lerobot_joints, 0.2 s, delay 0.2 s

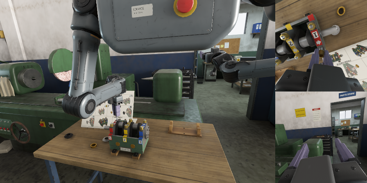R joints 20 54 -64 125 55 -19 23, 535 -207 1333, 97 16 19, 14 -98 10, 80. L joints -19 10 -3 115 54 -100 103, 297 329 995, 0 0 -100, 50 87 0, 16. Torso joints 677. Base. Camera -452 -54 1370, 92 29 -28, 29 -96 -5
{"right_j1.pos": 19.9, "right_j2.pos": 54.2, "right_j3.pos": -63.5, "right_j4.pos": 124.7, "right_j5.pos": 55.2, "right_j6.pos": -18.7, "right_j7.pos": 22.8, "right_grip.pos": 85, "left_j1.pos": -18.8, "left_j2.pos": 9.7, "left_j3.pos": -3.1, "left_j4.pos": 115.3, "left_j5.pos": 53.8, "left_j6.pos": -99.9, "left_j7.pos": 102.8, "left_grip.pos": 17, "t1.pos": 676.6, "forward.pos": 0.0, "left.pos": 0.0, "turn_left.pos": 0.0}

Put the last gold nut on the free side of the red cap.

{"right_j1.pos": 19.9, "right_j2.pos": 54.1, "right_j3.pos": -63.5, "right_j4.pos": 124.7, "right_j5.pos": 55.3, "right_j6.pos": -18.7, "right_j7.pos": 22.8, "right_grip.pos": 85, "left_j1.pos": -18.7, "left_j2.pos": 9.5, "left_j3.pos": -3.1, "left_j4.pos": 115.0, "left_j5.pos": 53.8, "left_j6.pos": -99.4, "left_j7.pos": 102.5, "left_grip.pos": 0, "t1.pos": 676.7, "forward.pos": -0.2, "left.pos": 0.0, "turn_left.pos": 0.0}
